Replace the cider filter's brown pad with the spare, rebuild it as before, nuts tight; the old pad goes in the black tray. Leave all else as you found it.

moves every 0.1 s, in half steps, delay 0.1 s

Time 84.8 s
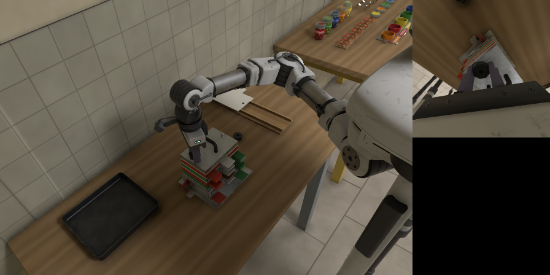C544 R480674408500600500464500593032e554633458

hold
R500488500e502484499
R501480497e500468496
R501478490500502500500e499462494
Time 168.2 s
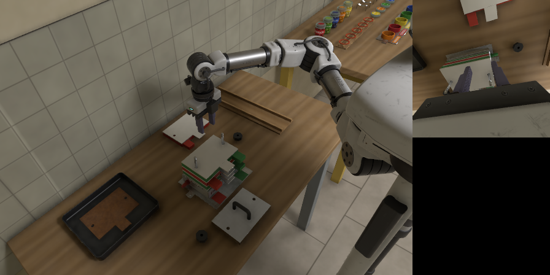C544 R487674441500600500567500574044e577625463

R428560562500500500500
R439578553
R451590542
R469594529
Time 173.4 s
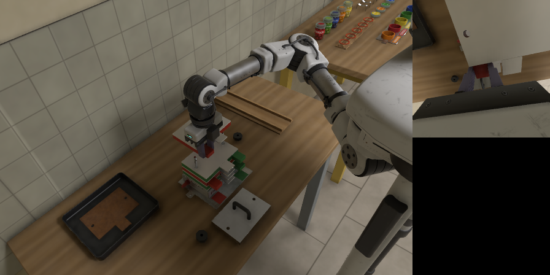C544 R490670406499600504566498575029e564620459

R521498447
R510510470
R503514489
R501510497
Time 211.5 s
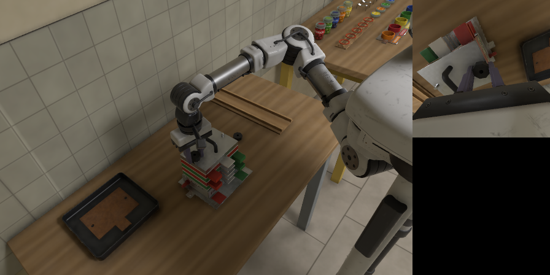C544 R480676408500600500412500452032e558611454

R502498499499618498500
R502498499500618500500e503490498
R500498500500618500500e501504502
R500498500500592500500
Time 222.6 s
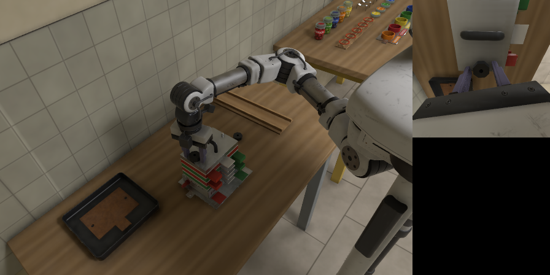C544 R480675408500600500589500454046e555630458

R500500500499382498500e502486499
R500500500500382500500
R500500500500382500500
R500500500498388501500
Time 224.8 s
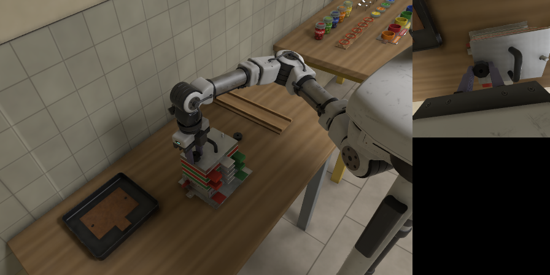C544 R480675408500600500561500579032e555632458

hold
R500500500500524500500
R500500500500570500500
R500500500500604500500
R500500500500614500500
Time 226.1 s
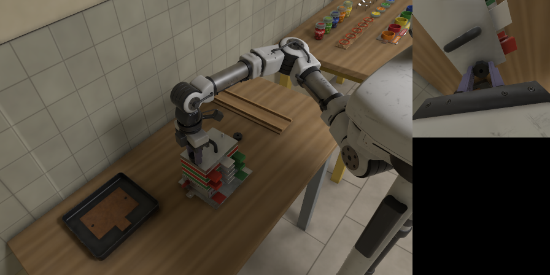C544 R480675408499600500547500412032e557621457

R503498501499616498500
R503498501499618498500
R502498499499618498500
R502498499499616498500
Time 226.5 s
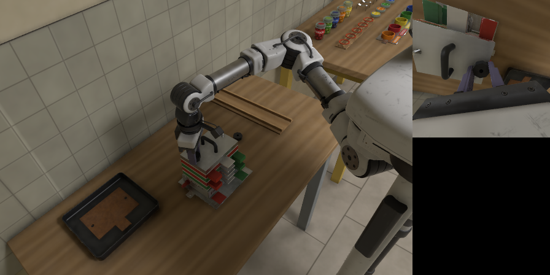C544 R480675408499600500466500406032e558615456

R502498499499616498500e502488496
R502498499499618498500e499508503
R502498499499592498500
R502498499499548498500
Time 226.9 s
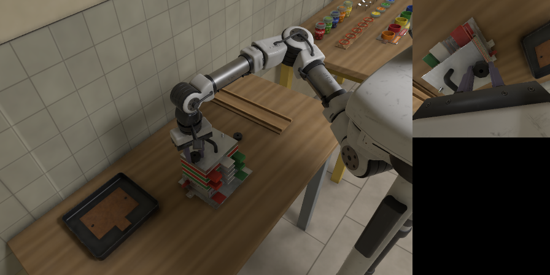C544 R480676408500600500408500461032e558612455

hold
hold
R502498499500502500516
hold
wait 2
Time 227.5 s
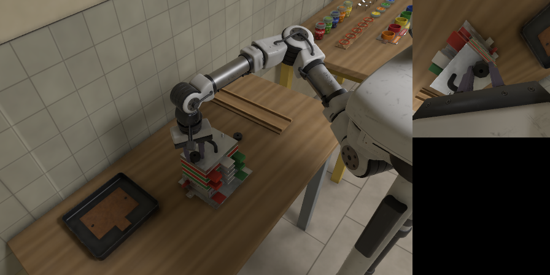C544 R480676408500600500404500471032e558612455

hold
hold
hold
hold
R500488500
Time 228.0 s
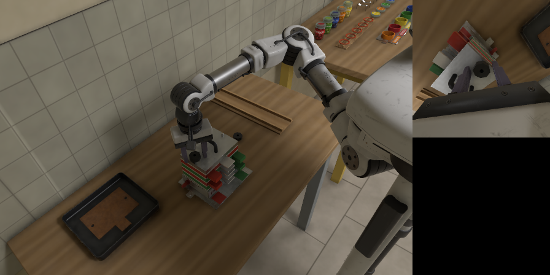C544 R481675408500600500404500472048e558611454

R501474502
R502460503500498500500
R506456510500492500500
R520462528499476498500
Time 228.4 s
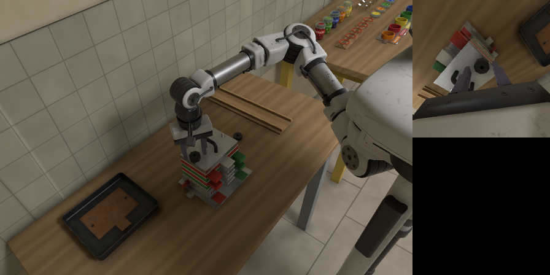C544 R481670408500600500404500471048e559609454

R531472546500458500500
R546484566500440500500
R556494578500428500500e574538532
R560502585500422500500
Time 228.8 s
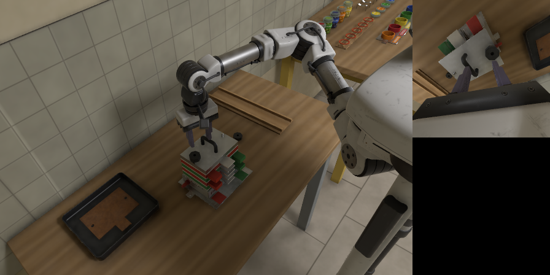C544 R487664417500600500416500446048e568610457

R561508587499420498500
R561516587499420498500
R561524587500420500500
R560536585500422500500
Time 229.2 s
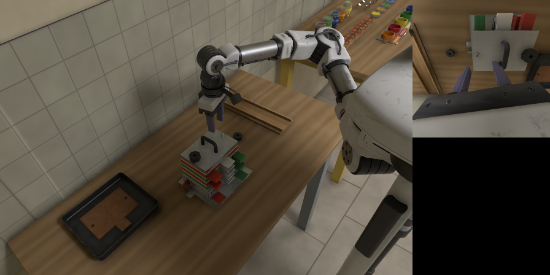C544 R499666435500600500458500409048e585619463

R558546582500424500500
R553562573500430500500
R545574564500438500500
R537586552500450500500
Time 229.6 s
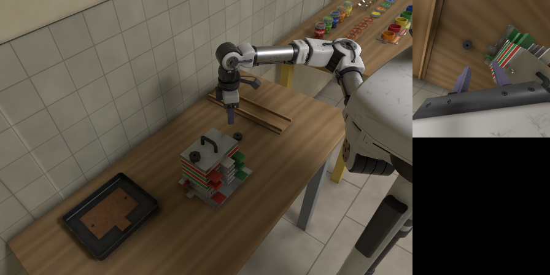C544 R510673450500600499505499400048e600630464

R528596541502462499500
R518596524503476501500
R510586512501486502500
R506562506500494500500e508536497
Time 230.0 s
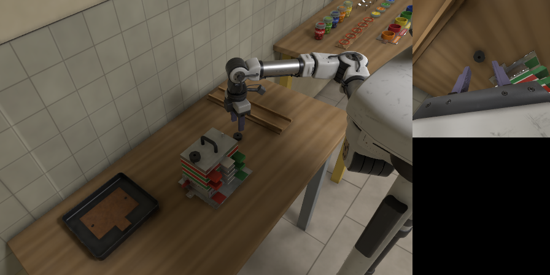C544 R517694461500600500539500408048e608641464

R501540502e502526499
R498520501
hold
R500500500
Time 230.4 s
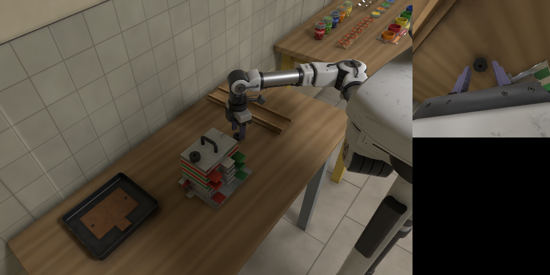C544 R518704462500600500541500409048e609647463

hold
hold
R499506498
R497514499
R497524499500498500500
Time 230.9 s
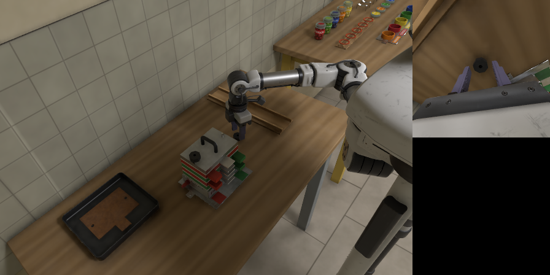C544 R518705462500600500541500409048e609647463

R498526501
R498522501
R500516500
R500508500
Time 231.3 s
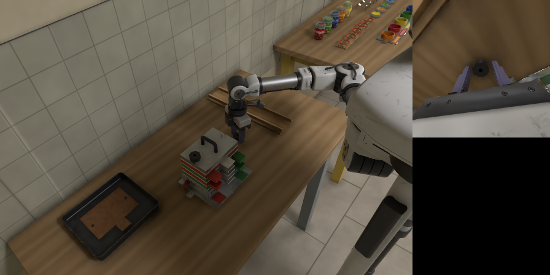C544 R517710462500600500542500409048e608649463

hold
hold
R500500500500500500474
hold
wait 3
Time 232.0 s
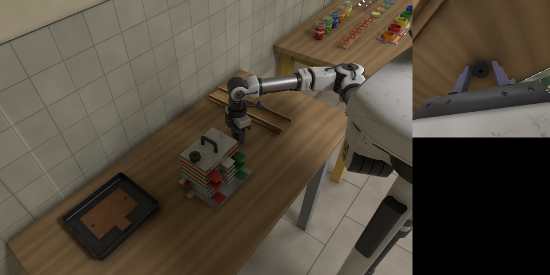C544 R517711462500600500542500409040e608650463

hold
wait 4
R500488500
R499472498500496500500
R496452493500480500500
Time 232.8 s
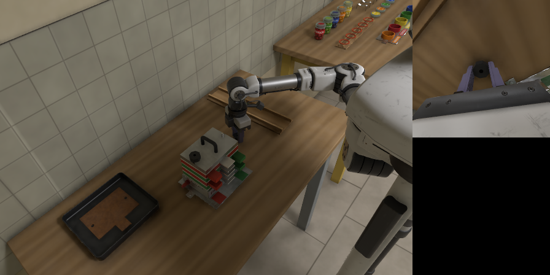C544 R517710462500600500542500409032e608649463

R493438485500462500500
R488432477500442500500
R486434471500428500500
R484442470498422501500e479480504
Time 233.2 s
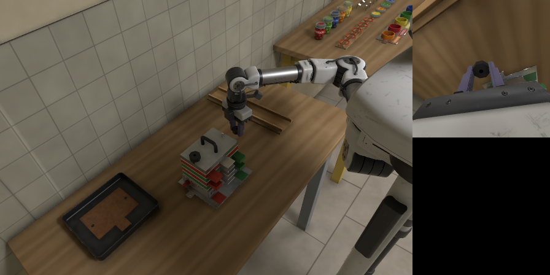C544 R516698459500600500563500423032e607643464

R484448470498420501500
R485452469500420500500
R485456469500420500500
R484458470499420498500
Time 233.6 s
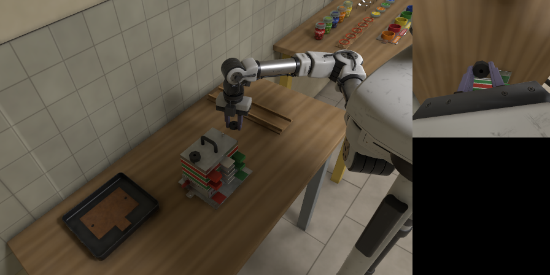C544 R513686453500600500595500470032e603638464

R484458470500418500500
R485460469500418500500e480458498
R485462469500420500500e480460498
R484464470500420500500e476474499
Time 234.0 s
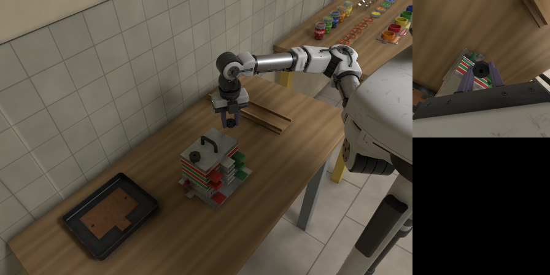C544 R510678446500600500596500528032e598632465

R484464470498420501500e477472498
R485466469498420501500e478464495
R485468469500420500500e476472496
R485474469500420500500
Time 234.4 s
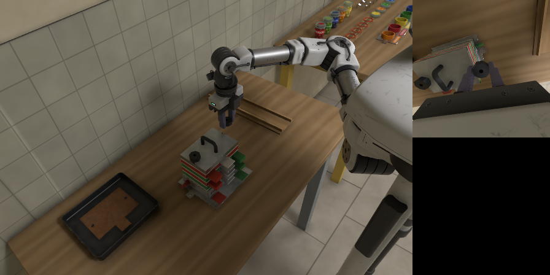C544 R506670440500600500565500576032e593626464

R484480470500422500500
R487492475500434500500
R491506482500452500500
R496516490500474500500
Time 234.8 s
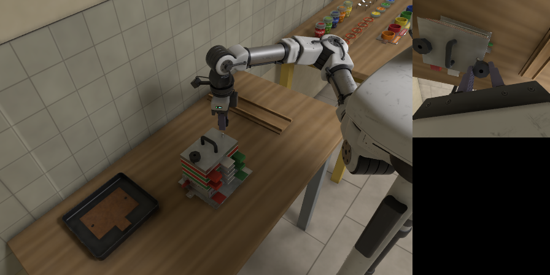C544 R503666433500600500516500599032e587625464

R498520497500490500500
hold
R500504500
R500500500500500500500
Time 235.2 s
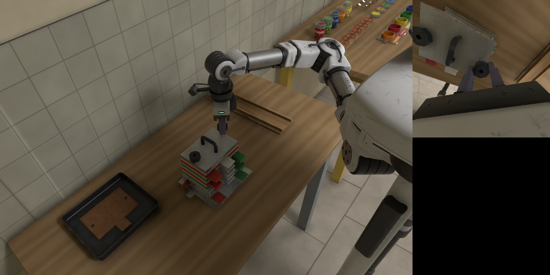C544 R503669432500600500504500600032e586628464

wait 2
R500508500
R499514498
R499516498
R500514500
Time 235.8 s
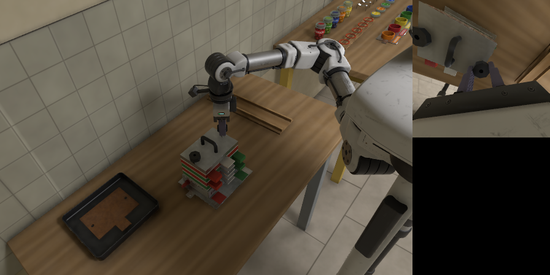C544 R503671432500600500504500600032e586628464

R500514500
R500514500
R498516501
R498520501
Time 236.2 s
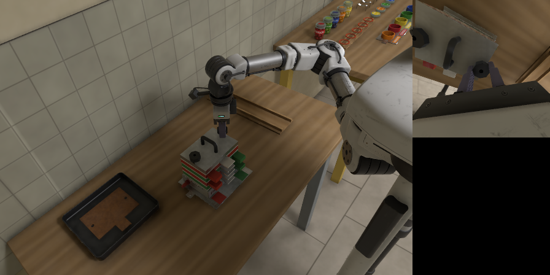C544 R503672432499600500504500600032e586629465

hold
hold
R498516501
R499510503
R499508503
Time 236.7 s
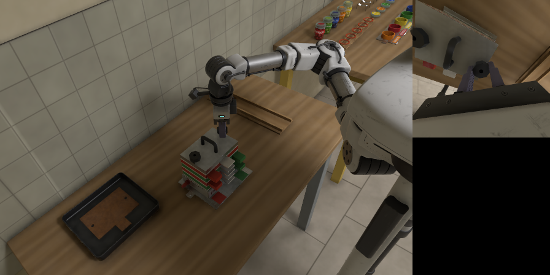C544 R503672432500600500504500600032e586629465

R498506504
hold
R498504501
hold
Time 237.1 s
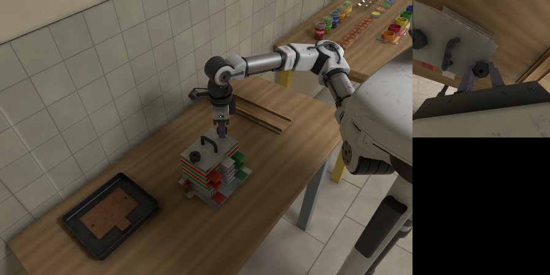C544 R502673432500600500504500600032e586630465

hold
hold
hold
R500504500
R500508500
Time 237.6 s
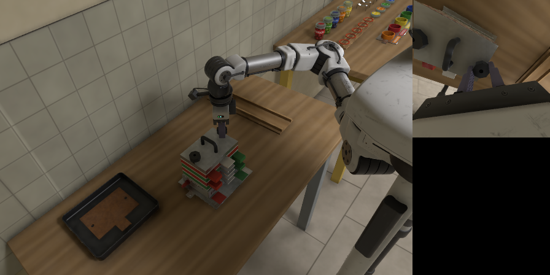C544 R502673432500600500504500600032e586630465

R500510500
R500508500
hold
R500504500
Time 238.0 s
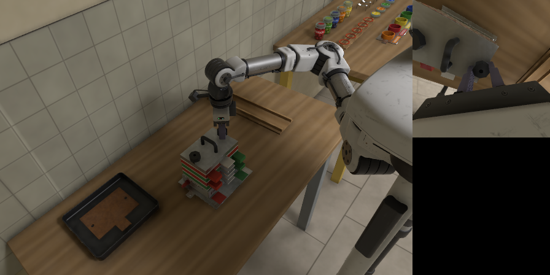C544 R503674432500600500504500600032e586630465

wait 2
R500504500500546500500
R500504500500594500500
R499504498500618500500
R499504498500620500500
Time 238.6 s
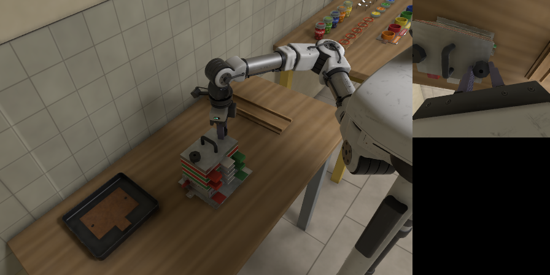C544 R503675432500600500535500594032e587628464

R500504500500620500500
R500504500500620500500
R498502501500620500500
R498502501500620500500
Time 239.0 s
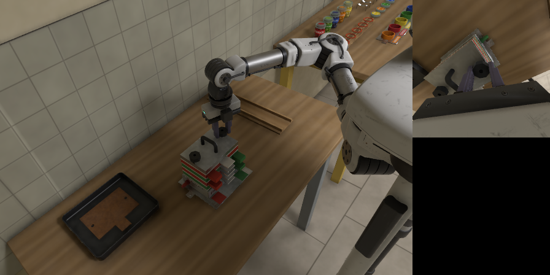C544 R502675432500600500593500535032e588623463

R498502501500620500500
R498502501500620500500
R498502501500620500500
R498502501500618500500
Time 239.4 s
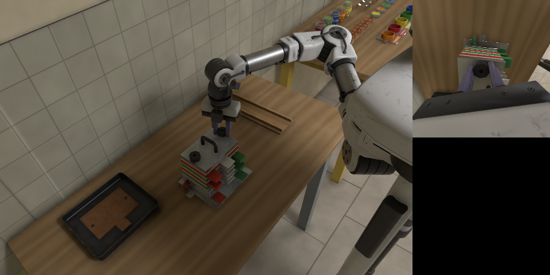C544 R502675432500600500592500462032e588616462

R498502501500618500500e501488497
R498502501500618500500e498502501
R498502501500618500500
R498502501500618500500e497502499
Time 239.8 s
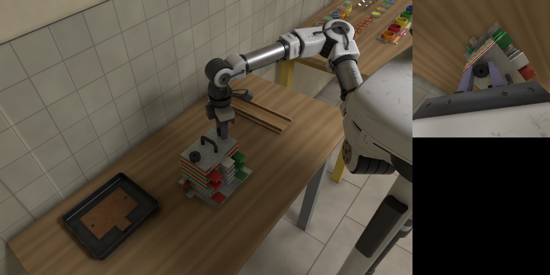C544 R502675432500600500522500402032e589612461

R500502500499620498500
R500502500499618498500e498504501
R500502500499618498500e499506503
R500502500500618500500e499506503
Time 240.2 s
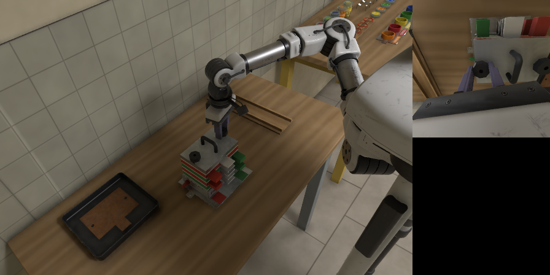C544 R502675432500600500441500420032e589611460

R500502500499620498500e499508503
R500502500499620498500
R500502500500618500500e498504501
R500502500500618500500e499506503
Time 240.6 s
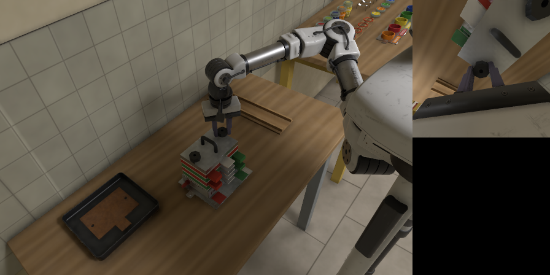C544 R502675432500600500400500492032e589611460

R500502500499618498500
R500502500499610498500
R500502500500572500500
hold
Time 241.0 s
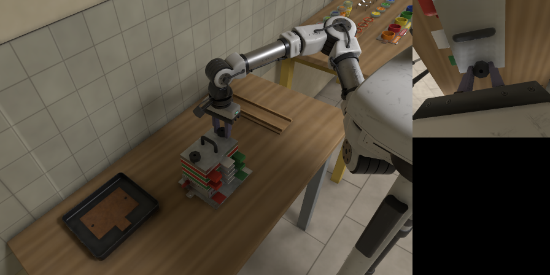C544 R502675432500600500427500568032e589609460

hold
hold
R500502500500500500514
hold
hold
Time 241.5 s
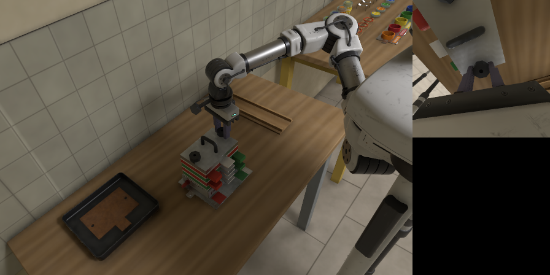C544 R502675432500600500437500577032e589607459

hold
hold
hold
R500498500500474500500
R500500500500430500500
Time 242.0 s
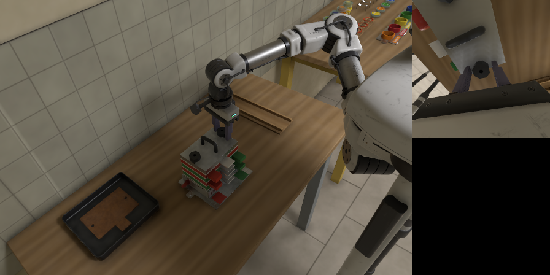C544 R503675432500600500436500577046e589607459

R500500500500396500500e497542514
R500500500500384500500
R498500501500382500500
R500500500500382500500
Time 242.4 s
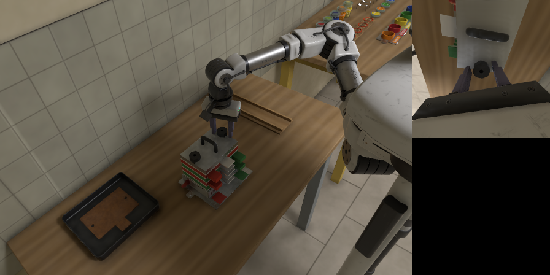C544 R503675432500600500403500524046e589614461

R500500500500384500500
R500500500500384500500
R500500500500384500500e493534507
R499500498500382500500
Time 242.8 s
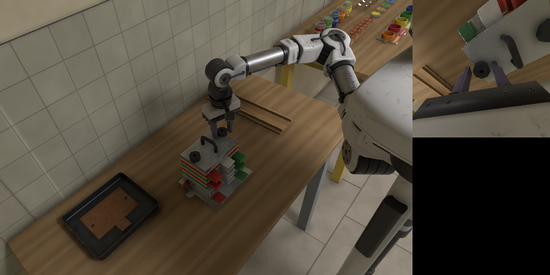C544 R502675432500600500412500452046e588620463

R500502500500382500500
R500500500500382500500
R500500500500384500500
R500500500500384500500
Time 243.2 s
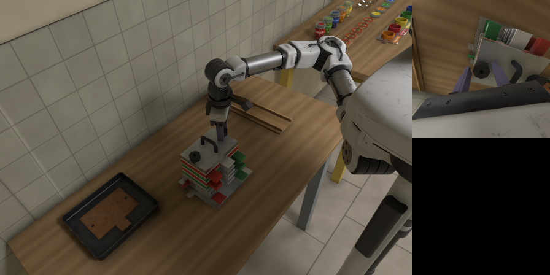C544 R502675432500600500478500402046e587627464

R500500500500382500500
R500500500500382500500e500498500
R499500498498384501500
R500500500498384501500
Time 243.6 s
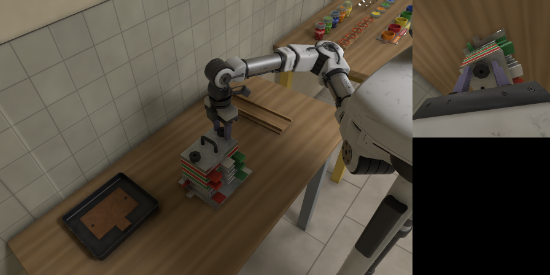C544 R502675432500600500558500419046e586629465

R500502500500382500500e498510501
R498502501500382500500e501482497
R500500500500382500500
R500498500500384500500
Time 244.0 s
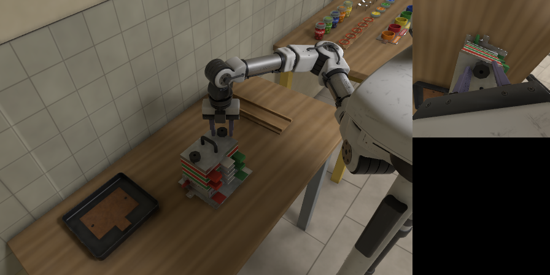C544 R502675432500600500600500500046e586629465

R500500500500384500500e497514502
R500500500500382500500e501484497
R500500500500382500500
R500500500500384500500
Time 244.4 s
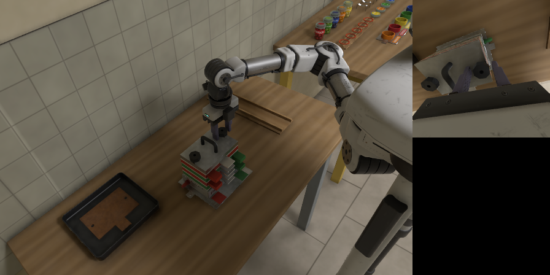C544 R502675432500600500566500575046e586629465

R500500500500408500500
R500500500500452500500
hold
R500500500
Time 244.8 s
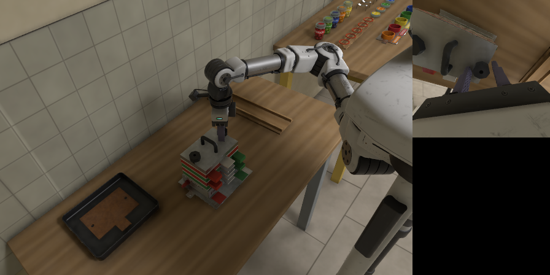C544 R502675432500600500511500599046e586631465

hold
R500500500500502500476
R500500500
R500500500500500500500
hold
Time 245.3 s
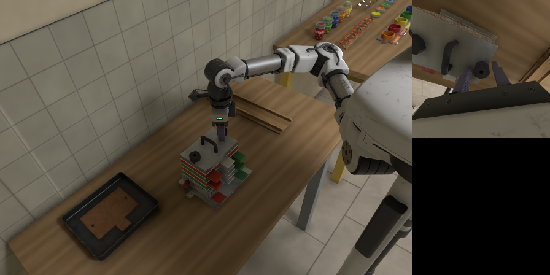C544 R502675432500600500510500600046e586631465

hold
hold
hold
hold
R500500500500526500500
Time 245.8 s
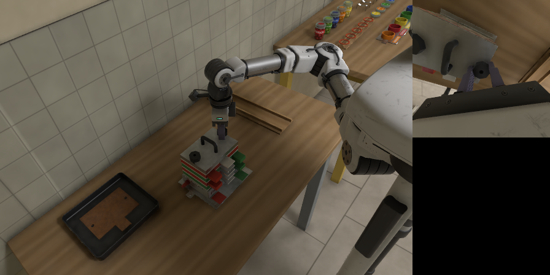C544 R502675432500600500509500600032e586631465

R500500500500570500500
R500500500500604500500
R500500500500616500500
R500500500500616500500
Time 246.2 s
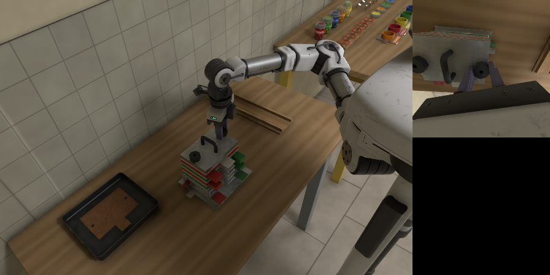C544 R502675432500600500550500587032e587629465

R500500500500616500500
R499500498500618500500
R499500498500618500500
R499500498500618500500
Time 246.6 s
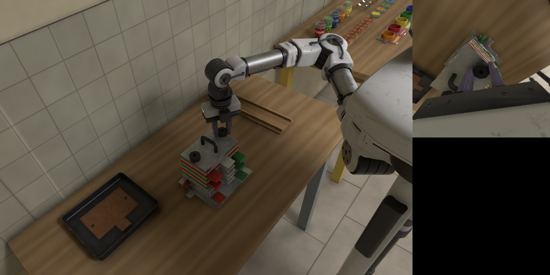C544 R502675432500600500595500531032e588623464

R499500498500618500500
R499500498500618500500
R499500498500616500500
R499500498500616500500
